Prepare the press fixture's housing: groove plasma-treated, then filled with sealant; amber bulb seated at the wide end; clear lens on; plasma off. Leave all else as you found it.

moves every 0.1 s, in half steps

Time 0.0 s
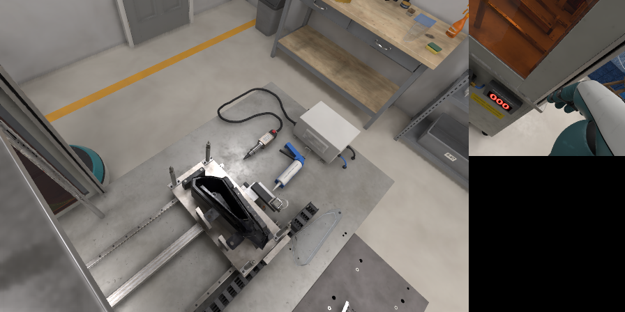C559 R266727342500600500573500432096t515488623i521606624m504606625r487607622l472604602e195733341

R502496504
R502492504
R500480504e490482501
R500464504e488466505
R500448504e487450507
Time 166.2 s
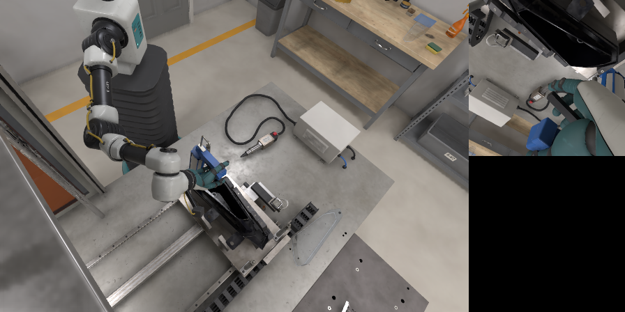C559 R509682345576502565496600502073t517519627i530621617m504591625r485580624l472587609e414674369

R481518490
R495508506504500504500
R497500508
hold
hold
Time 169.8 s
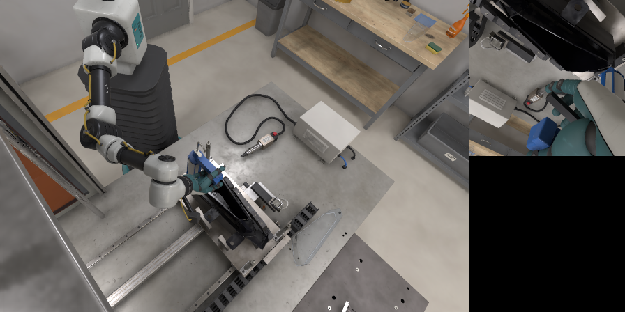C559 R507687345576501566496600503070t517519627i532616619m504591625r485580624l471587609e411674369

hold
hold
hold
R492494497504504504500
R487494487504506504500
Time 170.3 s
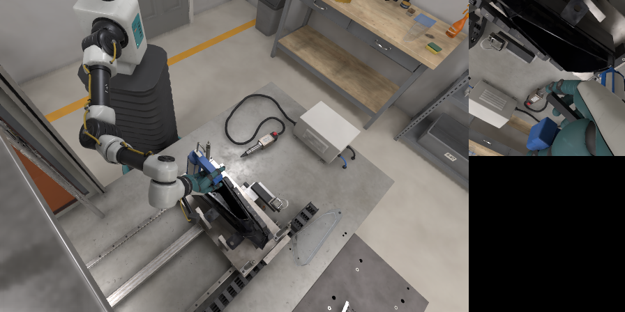C559 R507687344576501564496600503070t517519627i532616619m504591625r485580624l471587609e411674368

R484494480504510504500
R485494483502508502500
R489494491502506502500
hold
hold
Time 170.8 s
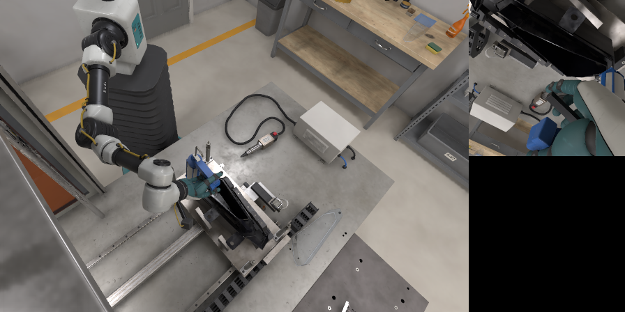C559 R505687340579500561497600504070t517519627i532616619m504591625r485580624l471587609e409673368

hold
hold
Ri491492504l503497501
Ri491488505l504495501
Ri493487505l505493501
Ri500486504l505490501
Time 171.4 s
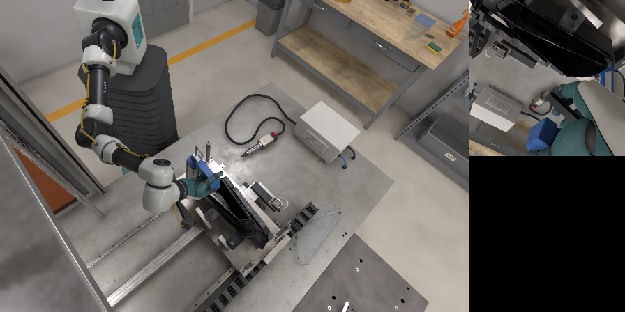C559 R505687340579501561497600504065t517518627i523606624m504591625r485580624l473588609e409673368

Ri503486503l504489502
Ri505486503l502488502
Rt501514499i504485502r500489499l500488502
Rt501515499i501486501l498490502
Rt502516499r499492499l497491501
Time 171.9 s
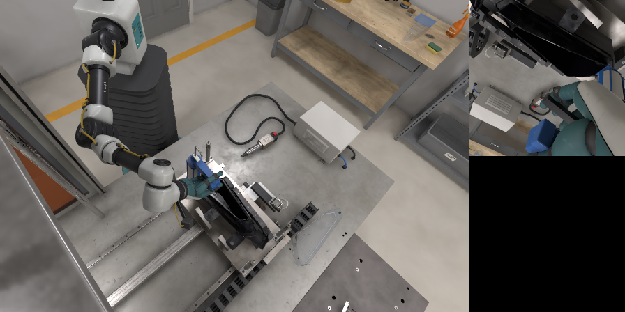C559 R505687340579501561497600504060t516516627i528591627m504591625r486576624l474585609e409673368

Rt502517499i499494501l497492501
hold
hold
hold
Ri500501500l503503499
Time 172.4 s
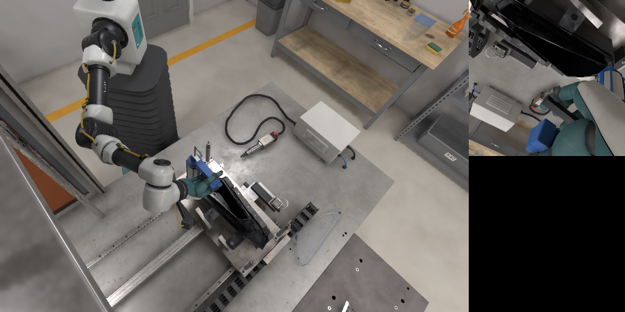C559 R505687340579500561497600504060t515516627i526590627m504591625r485575624l472584609e409673368

Ri502514497
Ri503513497l504502500
Rt503514499i504513496r500488499l504498501
Rt502512499i505513495l503493502
Ri504512494l502488503
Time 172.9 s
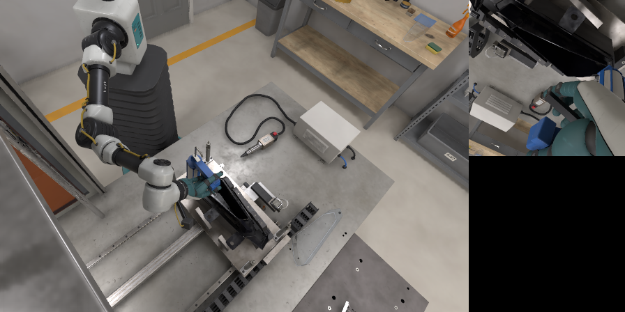C559 R505687340579500561497600504067t517519628i531611622m504591625r485581624l473591608e409673368

Rt500512499i502511494l501489503
Ri499506496l502491502
hold
hold
R497494514504498504500
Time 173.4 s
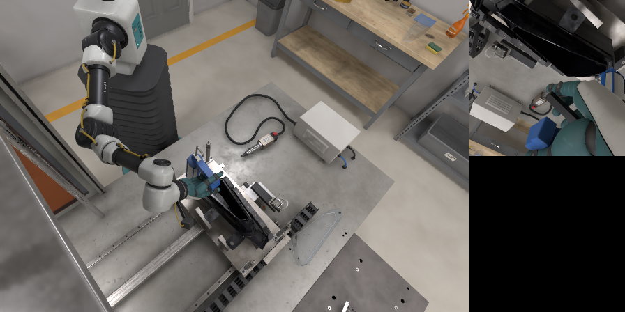C559 R505687340579501561497600504071t518518628i531618619m504591625r484579624l472588609e409673368

R500494520502496504500
R500494520
hold
hold
hold
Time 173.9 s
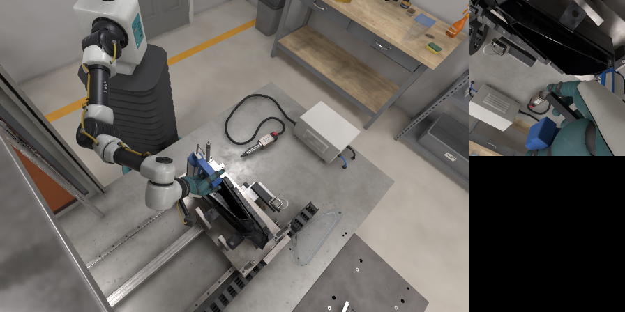C559 R506687342578501562496600503071t518518628i531618619m504591625r484579624l472588609e409673368

Ri491489505
hold
Ri494487505
Rt501514499i500487504
Ri503486504r501490499
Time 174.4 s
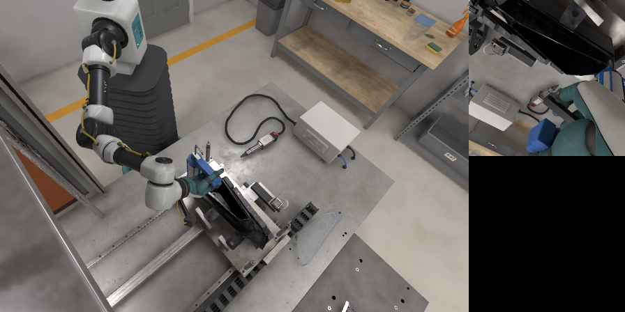C559 R506687342578501562496600503065t515516627i524602626m504591625r485576624l472587609e410673368

Rt503515499i504486503r500491499l502494501
Rt504515499i503486503
Ri501486502r500493499l501495501
Rt505516499i500489502l500496501
Ri500492501
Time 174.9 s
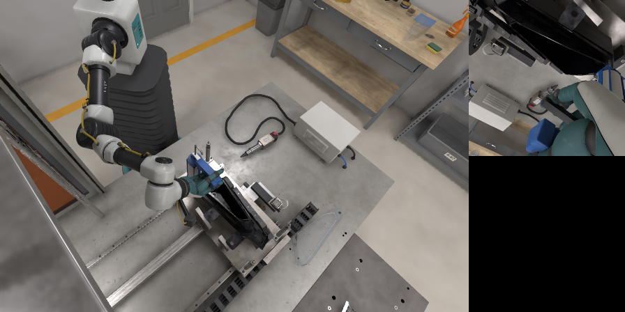C559 R506687342578501563496600503062t516516627i528594628m504591625r485575624l473586610e410673368

hold
hold
Ri499488502
Ri500498500l500494501
Ri502511497l500492501
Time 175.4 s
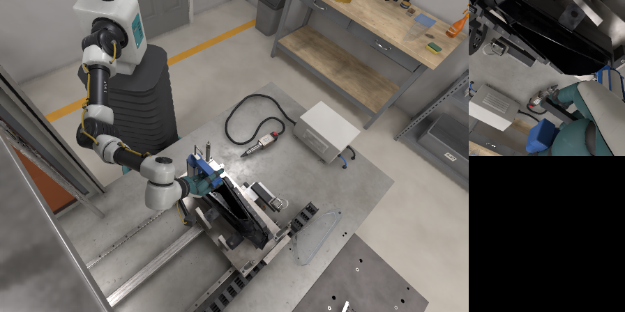C559 R506687342578501563496600503061t516516627i528592628m504591625r485574624l473585610e410673368

Ri498514496
Rt502516499i497514495r500492499
Rt500515499i496514494
Rt498514499i499513494r501489499l502492502
Ri502505498
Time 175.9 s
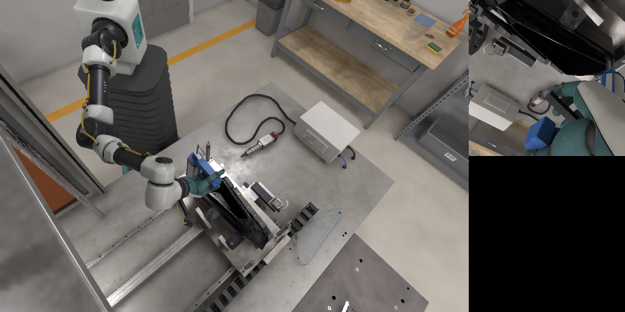C559 R506687342578501562496600503072t519518628i525618619m504591625r484578624l471587610e410673368

Rt497513499i504500500
hold
hold
R490492495504502502500
R487492483504506500500
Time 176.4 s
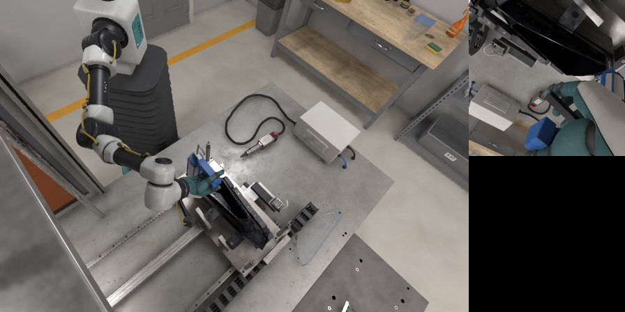C559 R506687341579500562497600503072t519517628i529617619m504591625r484578624l471587610e410673368

R484494472504508498500
R484494472504506498500
R487494485504504498500
R492494499
hold
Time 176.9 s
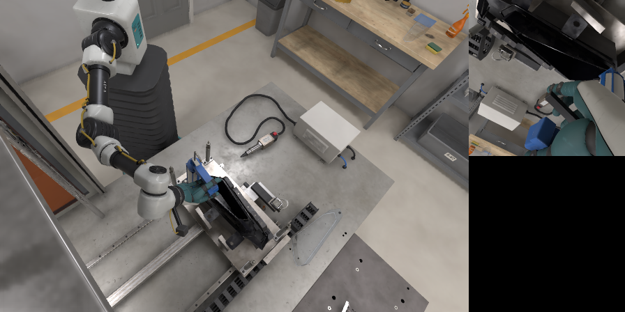C559 R504687335581497559500600505072t519517628i529617619m504591625r484578624l471587610e410672368

hold
hold
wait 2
R493494507
hold
hold
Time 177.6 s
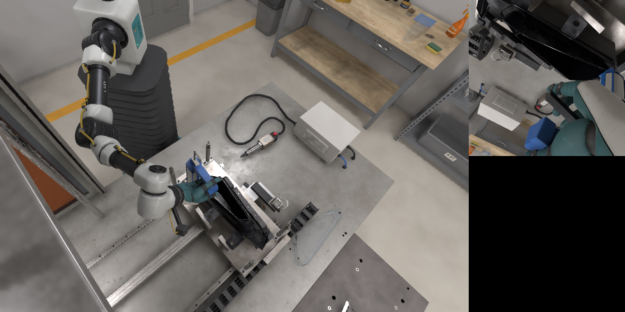C559 R504687335581497559500600504072t519517628i529617619m504591625r484578624l471587610e409672368

hold
Ri492493503
Ri492490504
Ri495487505
Ri501486504
Ri503486503
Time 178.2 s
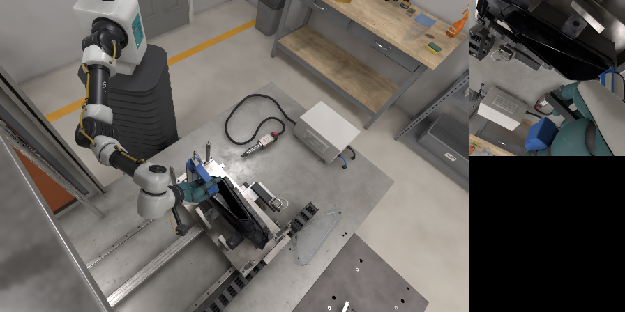C559 R504687335581497559500600504066t518517628i522603625m504591625r484578624l471587610e409672368

Ri505486503
Ri505485502
Rt499515499i504485501r501490499
Rt500515499i501486501r500491499l501491502
Rt501516499i498486500r500492499l500491502
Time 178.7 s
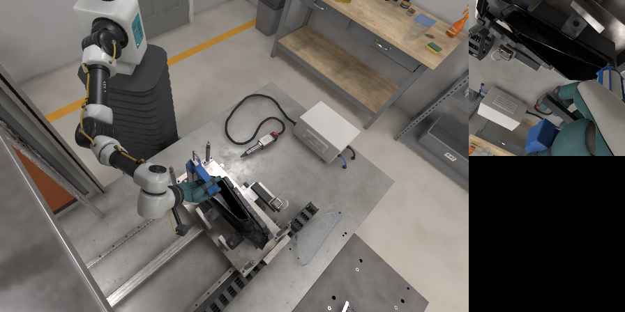C559 R504687335581497559500600505059t517516628i528588627m504591625r486576624l473587610e409672368

hold
hold
R502494496
R509494491
R510494495
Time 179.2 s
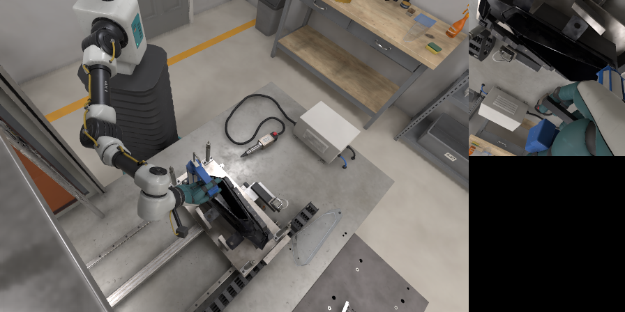C559 R504687334581497559500600504058t517515628i526584627m504591625r486575624l472586610e414673369

hold
R497494508
hold
hold
hold
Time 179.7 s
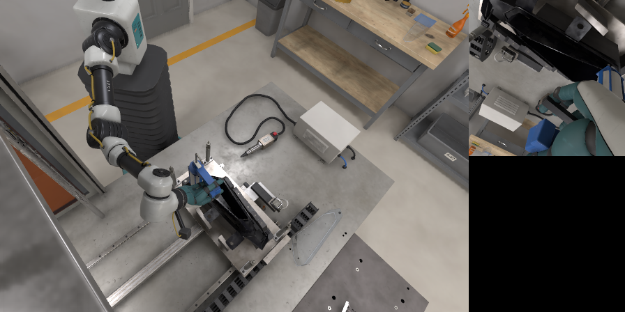C559 R506687333581497559500600505058t517515628i526584627m504591625r486575624l472586610e416674369

Ri501507500
hold
Ri502514498
Ri503513497
Rt499516499i504513496
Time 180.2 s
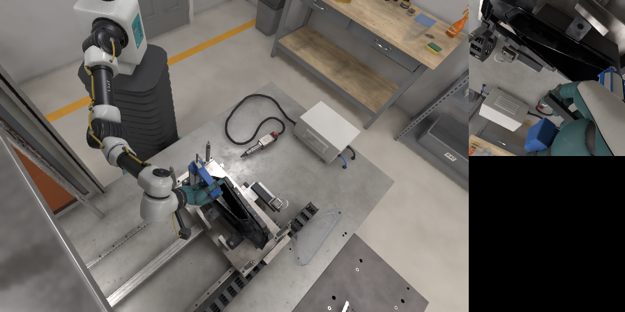C559 R506687333581497559500600505065t518516628i528600625m504591625r485577624l472587610e416674369

Rt498515499i505513495r501490499l502491502
Rt497514499i503512495
Rt496514499i500506498
hold
hold
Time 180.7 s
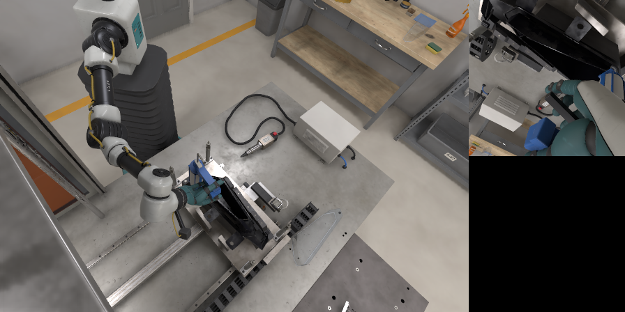C559 R506687333581497559500600505072t518516628i532615620m504591625r485578624l471588610e416674369

R488488505504502502500
R484484503504506500500
R484484503
hold
hold
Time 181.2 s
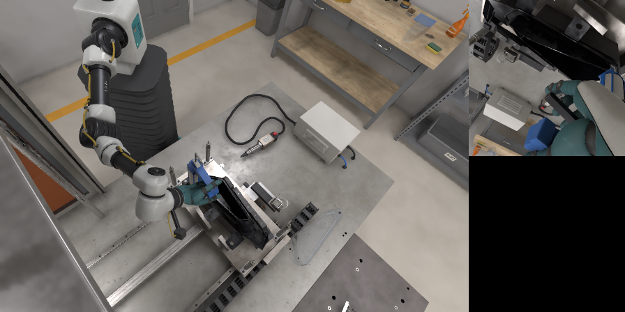C559 R504685332582496557501600505072t518516628i531614620m504591625r485577624l471588610e412672368

hold
hold
hold
Ri491490504
Ri491488505
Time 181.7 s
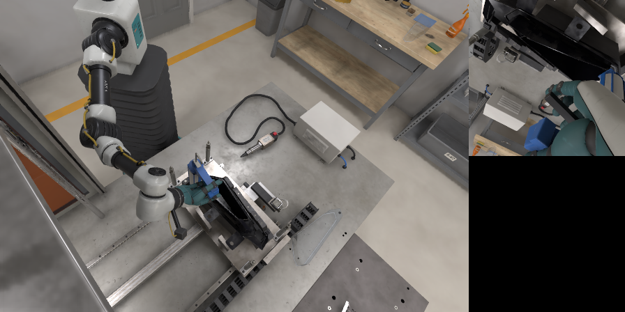C559 R505685332582496557501600505071t518516628i529612621m504591625r485577624l471588610e412672368

Ri494487504
Ri501486503
Ri503486503
Ri504486502
Ri502486501
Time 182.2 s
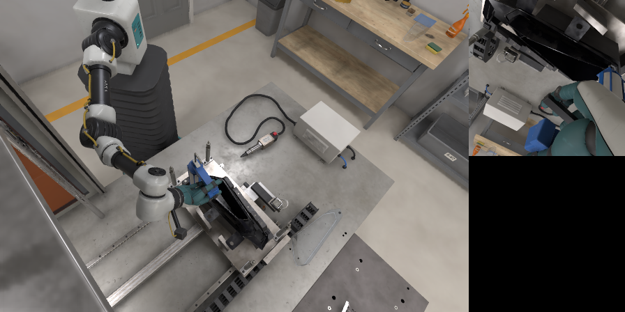C559 R505685332582496557501600505061t517515628i527591627m504591625r485576625l472588610e412672368

Rt499516499i500486501r501492499
Ri498486500l501490502
Rt500516499i496487500r500493499
hold
hold
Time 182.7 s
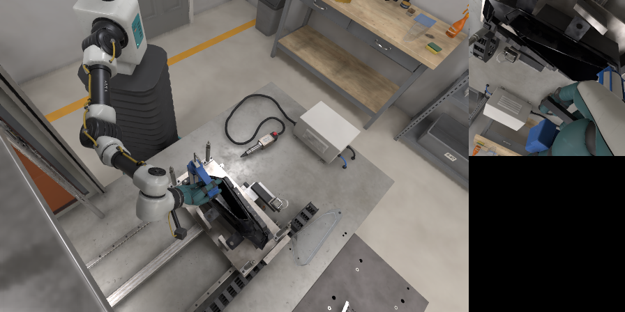C559 R505685332582496557501600505058t516515628i524585627m504591625r485575624l472586610e412672368

Ri500501501
Ri503514498
Ri504513498
Ri505513497
Rt498515499i505513496r501491499
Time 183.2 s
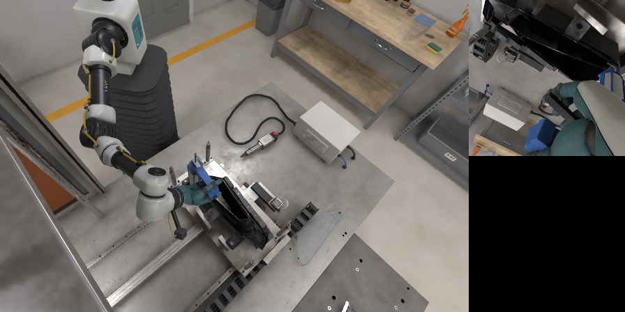C559 R505685332582496557501600505066t517516628i529602624m504591625r485578624l471587610e412672368

Ri504513495r501490499
Rt497514499i501512495l503491502
Ri498505498
hold
hold
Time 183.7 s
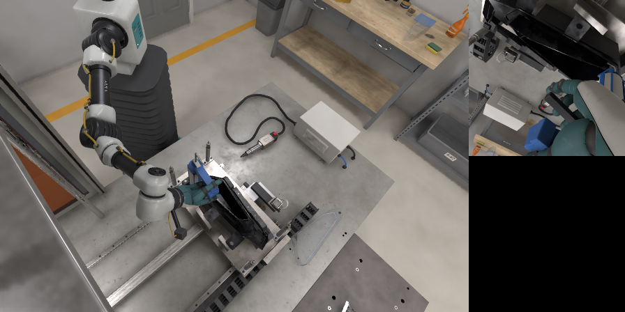C559 R505685332582496557501600505072t517516628i530615620m504591625r485578624l471589609e412672368

R508494503501500506500
R518494500499500508500
R520494504
hold
hold
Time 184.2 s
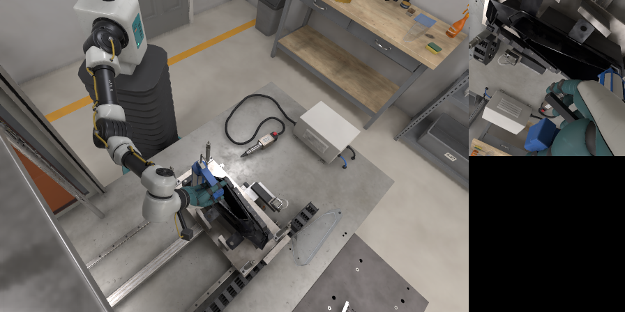C559 R508686331582499557499600504072t517516628i529614620m504591625r485578624l471589609e420673370

hold
hold
hold
Ri492495503
Ri492487504
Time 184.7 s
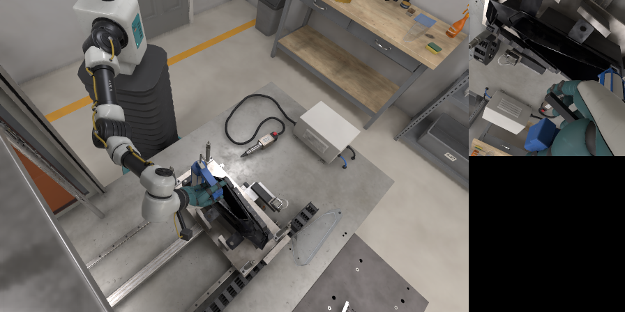C559 R508685331582499557499600504071t517516628i525612621m504591625r485578625l471589609e420673370

Ri495487504
Ri501486504
Ri502486502
R493494507i502486502
Ri502486501
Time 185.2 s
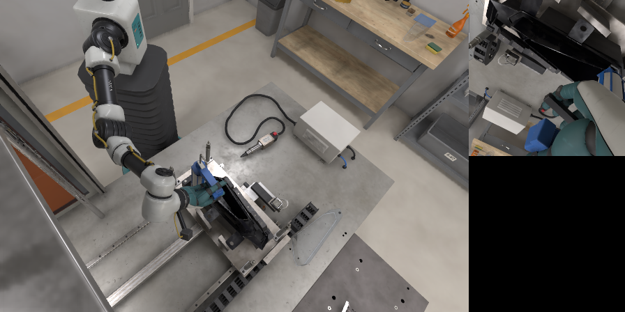C559 R508686331582499557499600504061t517516628i524591626m504591625r485577625l472588610e420673370

Ri502486500
Rt499515499i501486500r500492499
Ri499488500
hold
hold
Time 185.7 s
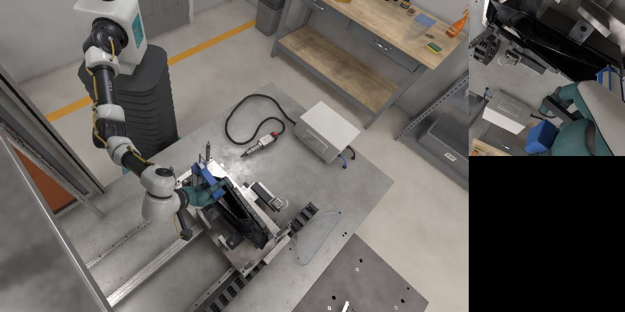C559 R508686331582499557499600504058t516515627i525583626m504591625r485575624l472588610e420673370

Ri496488499
Ri496490500
hold
hold
Ri499491500
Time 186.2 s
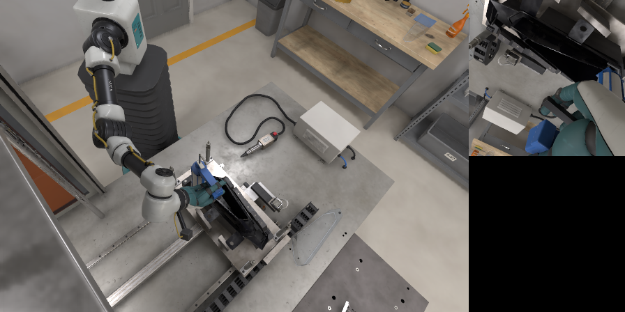C559 R508686331582499557499600504058t515515627i523583626m504591625r485574624l472587610e420673370

hold
hold
hold
hold
Ri500507500
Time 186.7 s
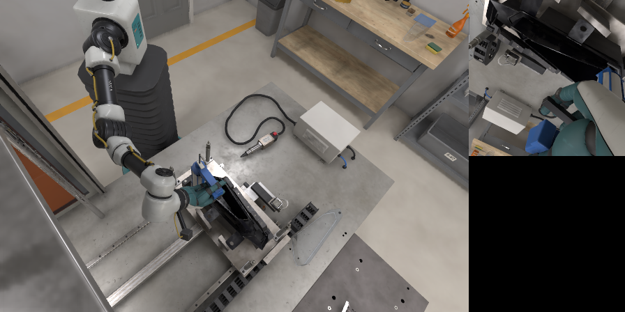C559 R508686331582499557499600504058t515515627i523583626m504591625r485574624l472587610e420673370

Ri501514499
Ri501514498
Rt498515499i502514497
Rt497515499i502513496r501492499
Ri501513496r501491499
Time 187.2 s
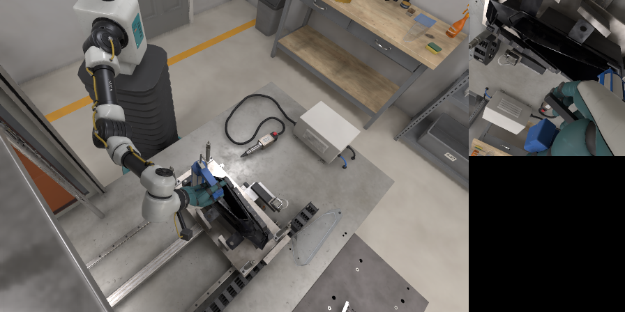C559 R508686331582499557499600504068t517515627i525604623m504591625r485576624l471588610e420673370

Rt496515499
Rl504491502
hold
hold
R500492504500504504500
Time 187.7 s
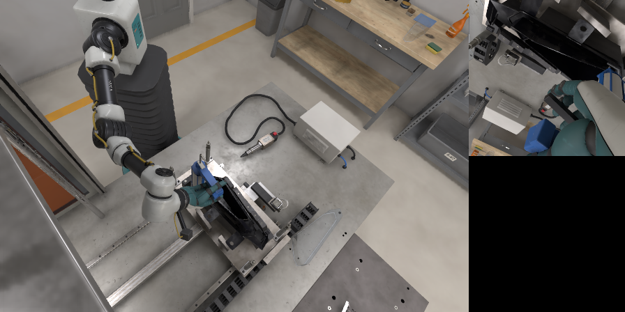C559 R508686331582499557499600504072t517515627i525612621m504591625r485576624l472588610e420673370

R504492500498506504500
R504492500
hold
hold
hold
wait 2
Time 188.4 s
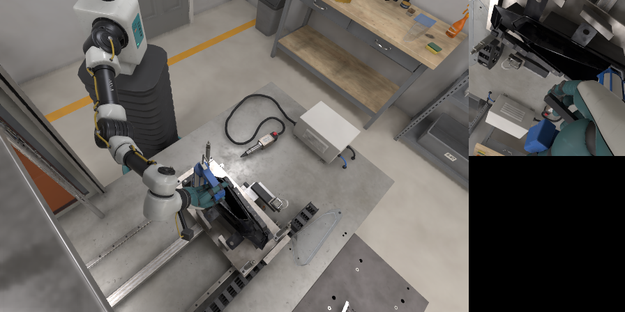C559 R510685330583500555499600501072t517515627i525612621m504591625r485576624l472588610e421673370

Ri496495503
Ri497487504
Ri498487504
Ri502486503
Ri502486502
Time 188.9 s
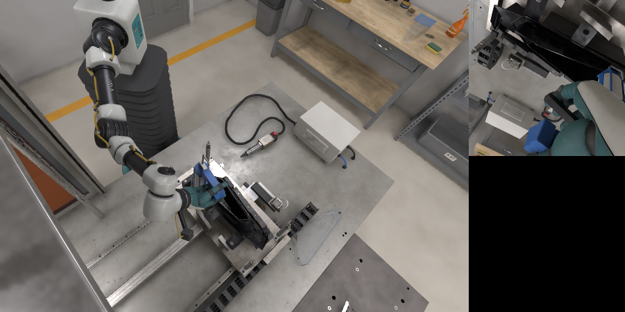C559 R510685330583500555499600501065t517515627i523598625m504591625r485576624l472588610e421673370

Ri502486502
Ri501486501
Ri501486500
Rt499516499i500486500r500492499
Ri499486499r500493499l502491502
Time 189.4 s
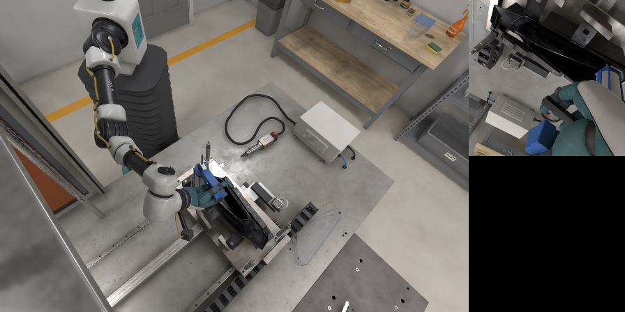C559 R510685330583500555499600501058t515514627i525583627m504591625r485575624l473588610e421673370

hold
hold
hold
Ri500508500
Ri501514499
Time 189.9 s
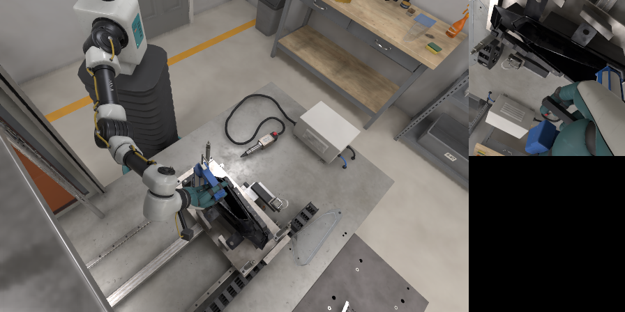C559 R510685330583500555499600501059t515515627i525586626m504591625r485575624l472588610e421673370

Ri502514499
Rt498516499i503513498
Rt497515499i504513497r501492499
Rt496515499i502513496r501491499l504491502
Ri501511496
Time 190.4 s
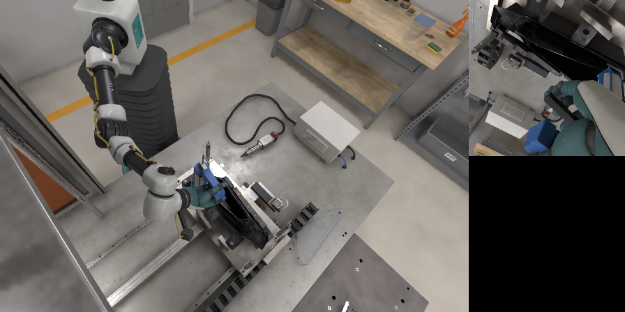C559 R510685330583500555499600501070t516515627i529608622m504591625r485576624l472588610e421673370

hold
hold
R498490504500502504500
R500488500500506504500
R500490502500506504500
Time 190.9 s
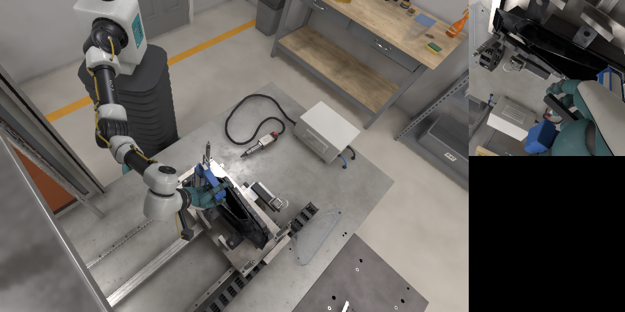C559 R510685329585501553498600500073t515515627i529613620m504591625r485576624l472588610e422673371

R497492506
hold
hold
hold
Ri492488504
Ri493487504
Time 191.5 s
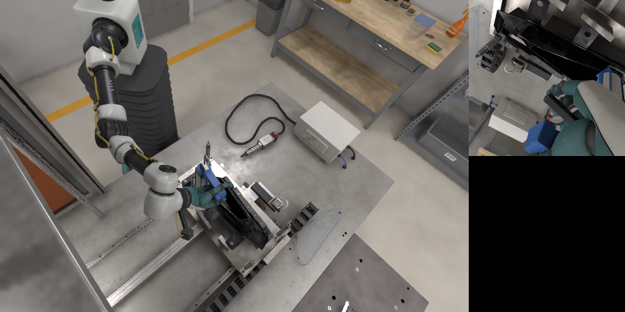C559 R511685329585502553498600500070t515515627i524607622m504591625r485576624l472588610e421673371

Ri496487504
Ri502487502
Ri502487502
Ri501488502
Ri500491501
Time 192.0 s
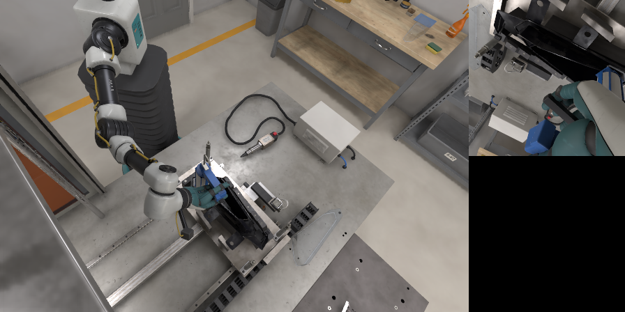C559 R511685329585502553498600500061t515514627i524589626m504591625r485576624l472588610e421673371

Ri500491501
Rt499516499i499490501
hold
hold
hold
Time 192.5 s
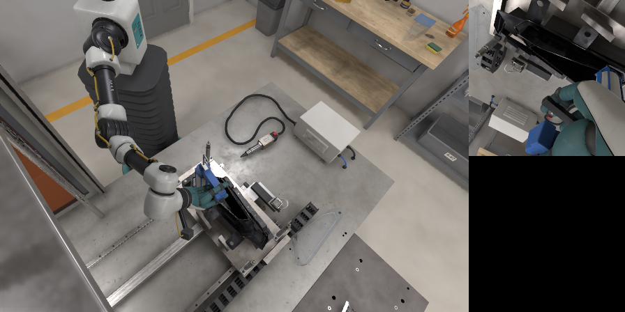C559 R511685329585502553498600500059t514514627i524586627m504591625r485575624l472588610e421673371

Ri497492499
Ri497488499
hold
Ri498491500
Ri499492500
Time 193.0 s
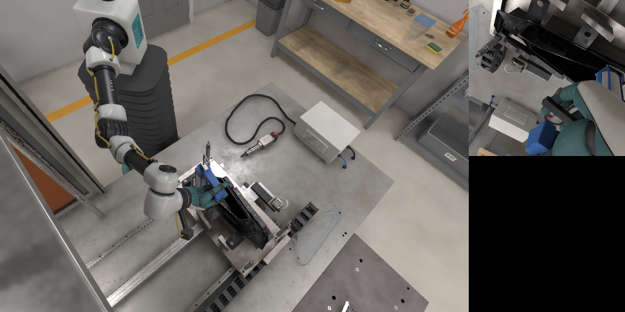C559 R511685329585502553498600500058t514514627i522583626m504591625r485574624l472588610e421673371

Ri499493500
hold
hold
hold
Ri500507500
Ri501514499
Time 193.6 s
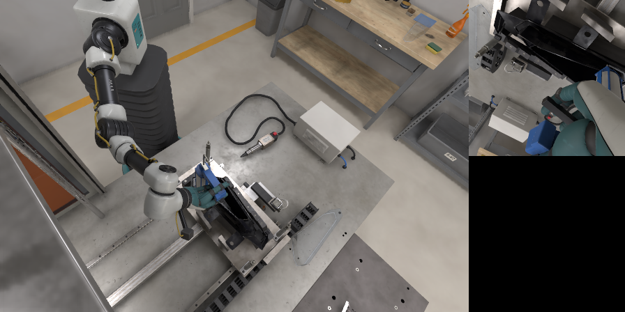C559 R511685329585502553498600500058t514514627i522583626m504591625r485574624l472588610e421673371

Ri501514498
Rt498516499i502514497
Rt497515499i501513496r501491499
Ri501513496
Rt496515499r501490499l504491502
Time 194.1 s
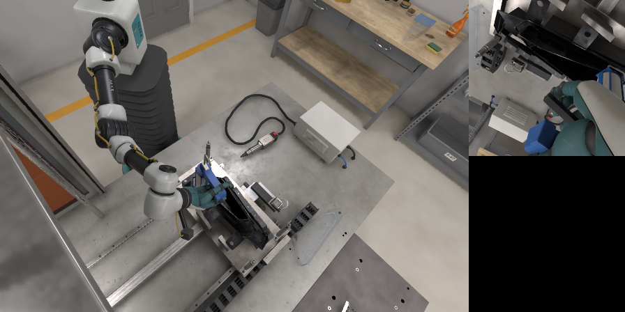C559 R511685329585502553498600500070t515515627i524608622m504591625r485576625l472588610e421673371

hold
hold
R498492502502504504500
R502492496502508504500
R502492496
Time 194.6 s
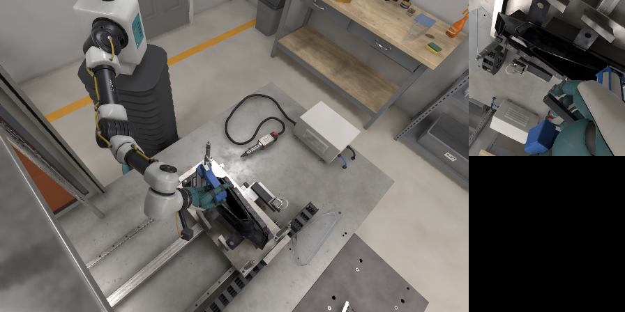C559 R511685328586502552498600499072t515514627i525612620m504591625r485576625l472588609e422673371

hold
hold
hold
hold
hold
Ri496487504
